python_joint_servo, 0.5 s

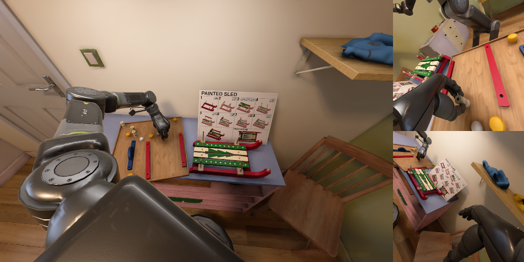R joints 73 59 -30 78 95 -103 -36, 472 -399 410, 0 0 -100, 57 82 0, 96, tips 15 -12 123, 21 106 124, 4 106 125, -13 107 122, -28 104 102. L joints 70 69 -102 61 133 -80 -127, 350 493 53, -1 0 -100, 25 97 0, 14, tips 16 -32 124, 23 -62 125, 6 -60 125, -9 -40 57, -21 -41 52. Torso joints 369. Base. Head 34 49. Camera 58 45 658, 54 37 -75, 57 -82 0
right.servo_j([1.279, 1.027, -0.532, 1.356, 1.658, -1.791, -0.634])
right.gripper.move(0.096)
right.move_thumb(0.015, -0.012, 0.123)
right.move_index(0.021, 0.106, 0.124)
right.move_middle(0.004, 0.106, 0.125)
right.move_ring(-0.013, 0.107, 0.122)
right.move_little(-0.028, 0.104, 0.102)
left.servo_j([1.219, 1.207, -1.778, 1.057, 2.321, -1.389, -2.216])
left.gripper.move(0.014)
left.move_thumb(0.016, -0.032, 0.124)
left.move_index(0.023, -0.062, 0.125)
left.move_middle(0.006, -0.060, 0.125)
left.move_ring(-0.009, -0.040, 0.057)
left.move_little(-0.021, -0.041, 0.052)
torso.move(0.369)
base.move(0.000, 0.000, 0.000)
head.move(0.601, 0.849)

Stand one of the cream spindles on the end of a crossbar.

right.servo_j([1.287, 1.024, -0.533, 1.352, 1.657, -1.797, -0.632])
left.servo_j([1.400, 1.305, -1.825, 1.538, 2.203, -1.296, -1.906])
left.gripper.move(0.000)
left.move_thumb(0.016, -0.043, 0.121)
left.move_index(0.022, -0.057, 0.124)
left.move_middle(0.006, -0.055, 0.123)
left.move_ring(-0.010, -0.043, 0.056)
left.move_little(-0.021, -0.041, 0.051)
torso.move(0.366)
head.move(0.599, 0.849)
